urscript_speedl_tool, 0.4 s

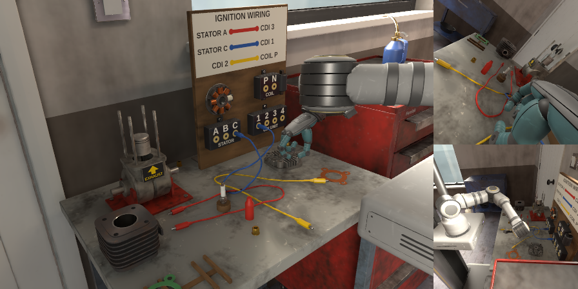R 170 371 762, -9 98 -17, -93 -14 -33, 10, tips 14 23 91, 15 55 92, 5 36 62. Base. Camera 440, -2 39 92, 100 5 0

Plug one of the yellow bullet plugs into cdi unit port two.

speedl(in_tool([0.022, -0.045, 0.020, 0.62, 0.50, -1.34]), a=5)
rq_move(221)
set_thumb([0.000, 0.000, 0.000])
set_index([0.000, 0.000, 0.000])
set_middle([0.000, 0.000, 0.000])
set_base([0.000, 0.000, 0.000])
